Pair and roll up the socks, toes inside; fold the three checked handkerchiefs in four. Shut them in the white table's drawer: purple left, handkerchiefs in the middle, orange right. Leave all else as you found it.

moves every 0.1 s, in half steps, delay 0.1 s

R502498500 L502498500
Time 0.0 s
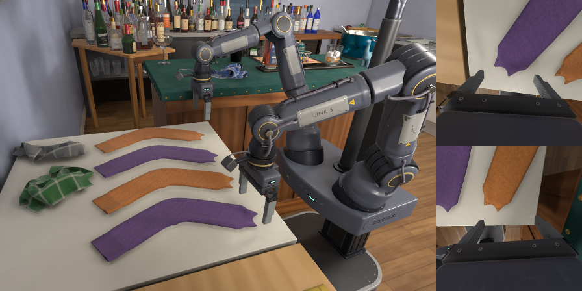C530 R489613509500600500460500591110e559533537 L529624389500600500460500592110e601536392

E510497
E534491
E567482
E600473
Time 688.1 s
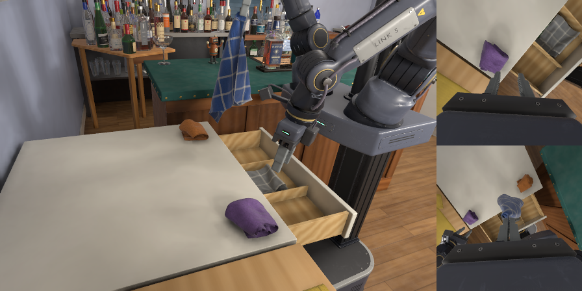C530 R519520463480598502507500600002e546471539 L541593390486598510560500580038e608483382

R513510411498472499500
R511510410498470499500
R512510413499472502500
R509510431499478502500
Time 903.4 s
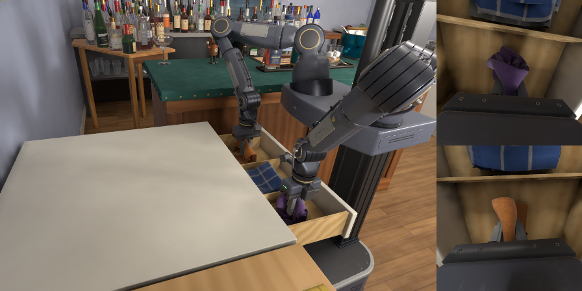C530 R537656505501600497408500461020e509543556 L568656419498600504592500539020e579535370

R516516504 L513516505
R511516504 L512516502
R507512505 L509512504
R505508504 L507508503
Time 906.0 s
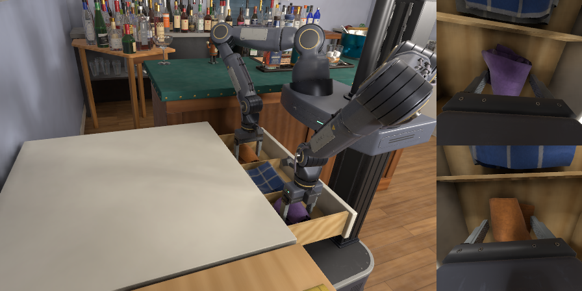C530 R538659505502600497408500461105e509547556 L569659420498600503592500539105e579540370

R500498500 L500498500500500500500
hold
hold
hold
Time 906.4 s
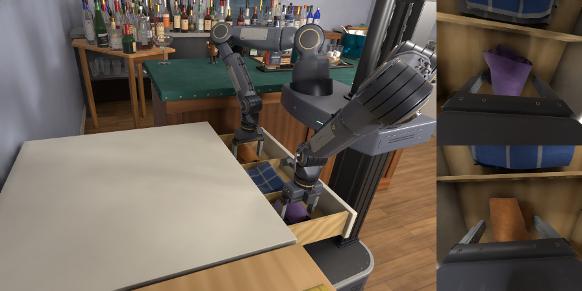C530 R538659505502600497408500461106e509547556 L569659419498600503592500539106e579539370

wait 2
R502488501e502494507 L502488501
R502474501 L502474501
R502462501 L502462501
R501454498 L502454501
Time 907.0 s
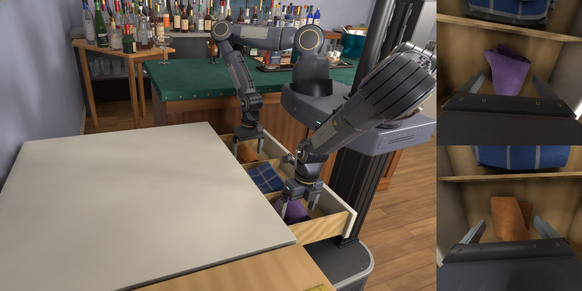C530 R538654505502600497408500461106e509543557 L569654419498600503592500539106e580535370

R502450501 L502450501
R502448501 L502448501
R503448499 L502450501
R503448499500500500496 L500448500500500500496
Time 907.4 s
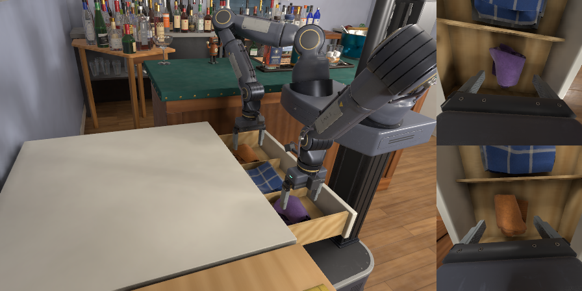C530 R538643505502600497408500461106e510531557 L569644419498600503592500539106e581523371

R500448500 L500446500
R497442503500500500485 L501442498500500500486
R491434507e526424510 L498436489
R482430513500500500487 L493430480500500500476
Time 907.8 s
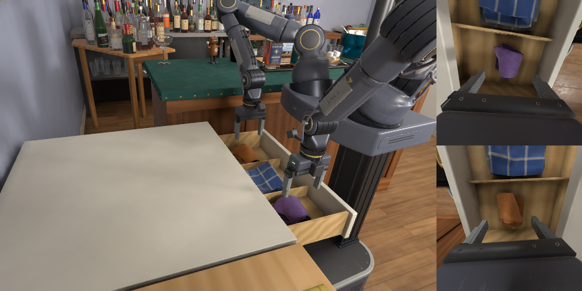C530 R537633505502600497408500461091e512521557 L569633419498600503592500539102e584512374

R472430517 L489430472
R468434518500500500492 L489434468500500500492e558438509
R464434521 L486434465e566450501
R466438521500500500496 L486438465500500500496
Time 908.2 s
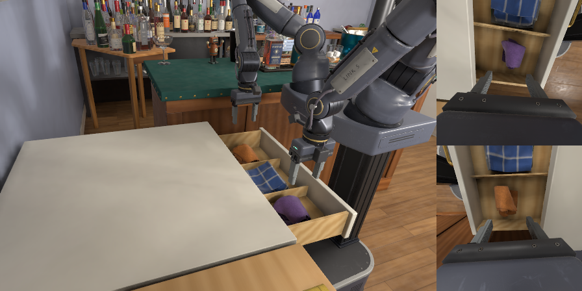C530 R530616510501600497408500461074e525498563 L566616412498600503592500539074e598493377

R474452518 L489452472
R481466512 L493466478
R489482506 L497482490
L500494496
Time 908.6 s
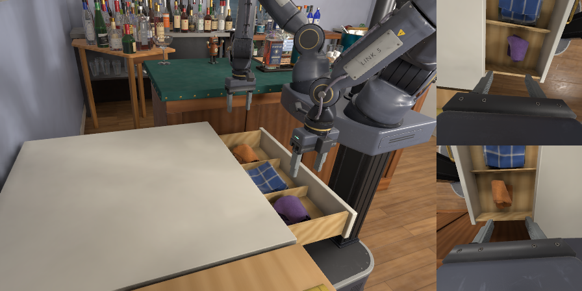C530 R525608512502600497408500461070e533491566 L564609407498600503592500539070e605489378

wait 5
L502500501
hold
L502500501
hold
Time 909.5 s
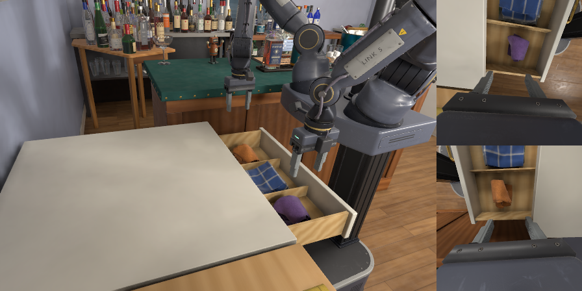C530 R525609512502600497408500461070e533491566 L564609407498600503592500539070e605489378

hold
B496500500
B484500500
B468500500
B455500500
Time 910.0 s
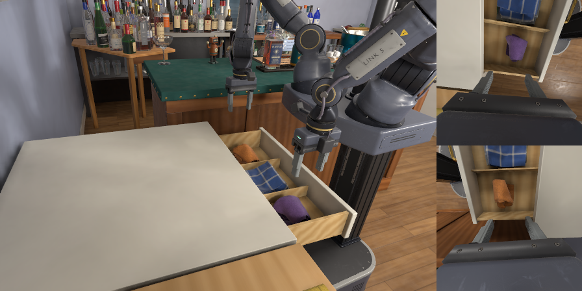C530 R531609515502600497408501461070e539491568 L569609409499600503592500539070e611488381

B451500500
B456500501
B467500501
B484500500
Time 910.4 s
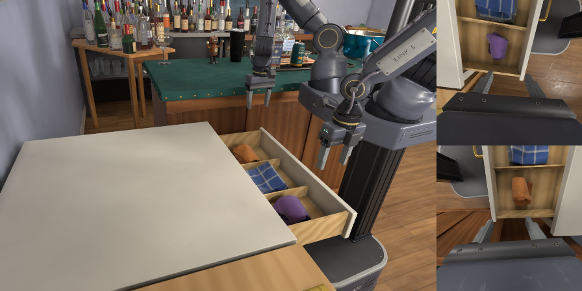C530 R549608523501600497408500461070e556491576 L587609417498600503592501539070e628489388

hold
hold
hold
hold
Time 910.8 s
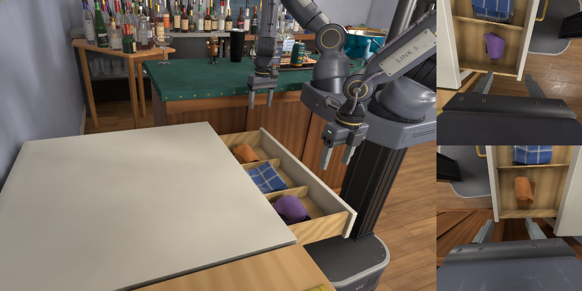C530 R548609522502600497408500461070e556491576 L587609417499600503592500539070e629489388

hold
hold
hold
L504504519498500499497
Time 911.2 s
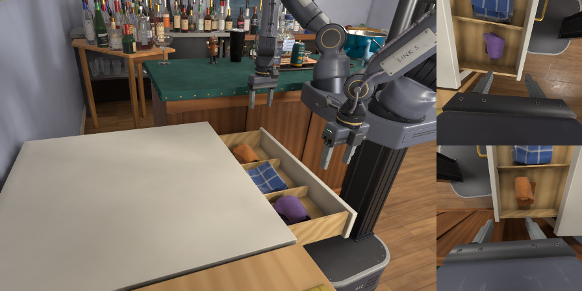C530 R549609523502600497408500461070e556491576 L587609417498600503592500539070e629489388

L505508536496502499500
L506514556495502496500
L509518567496502494500
L508522574493502495488
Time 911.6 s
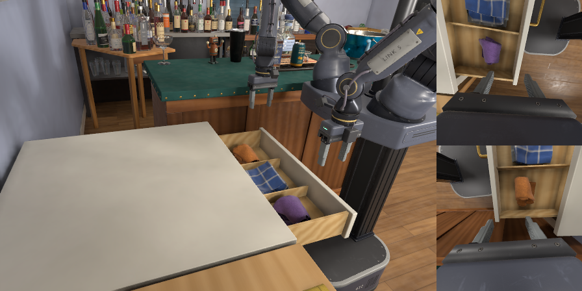C530 R549608523502600497408500461070e556491576 L588611426500600501592499538067e622489391

L510524574493502495481
L509526572493502495500
L509526572493502495496e419538544
L507528571494502493500e422540547
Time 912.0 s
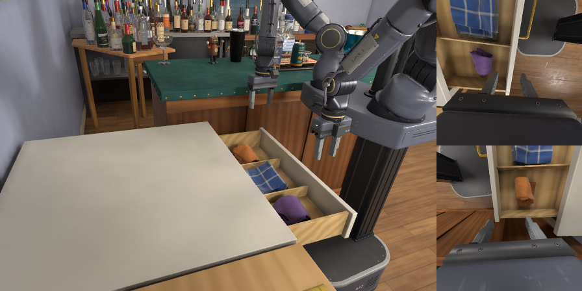C530 R549609523502600497408500461070e556491576 L590617442504600495593498536044e605494399

L508528569496502494497e428540554
L508526563495500496500e437538557
L508528563495500496500
L506528562495500496500
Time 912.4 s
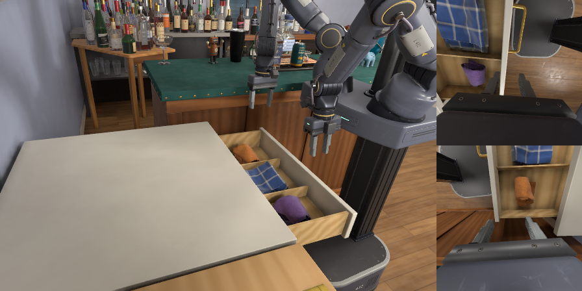C530 R549609523502600497408500461070e556491576 L591623456508599491593496536041e589502411

L506528562495500496495
L507530560495500496500
L506534556496500494496
L506542547494502493500
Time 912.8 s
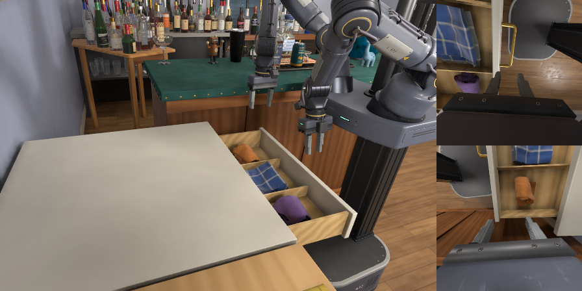C530 R549609523502600497408500461070e556491576 L592630469512598487593494536032e578511425

L505548538494502493500
L503544520
L502540505
L503538499e492534505
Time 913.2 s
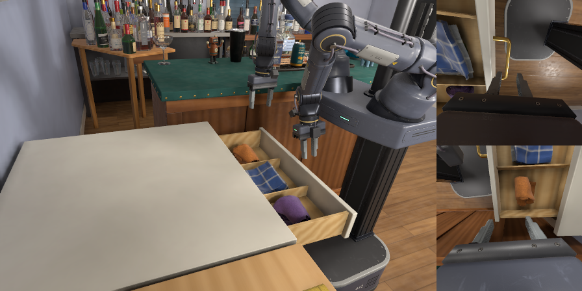C530 R549609523502600497408500461070e556491576 L592639476516597483593491536032e572521437

L503538499e492536503
L502538501
L500538500
L503538499
